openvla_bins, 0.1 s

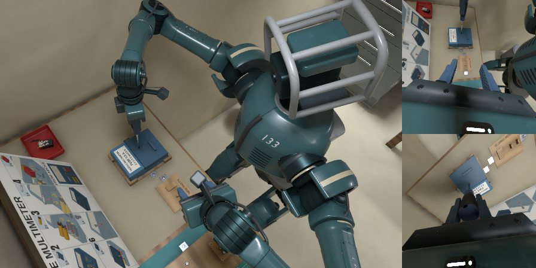R -195 -36 892, -9 53 85, 30 82 -48, 33. L -18 129 712, -36 -20 91, 90 -31 29, 52. Base. Camera 970, 10 -52 -85

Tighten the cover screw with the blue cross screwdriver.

128 129 128 124 151 165 0 128 128 128 128 128 128 121 128 128 128
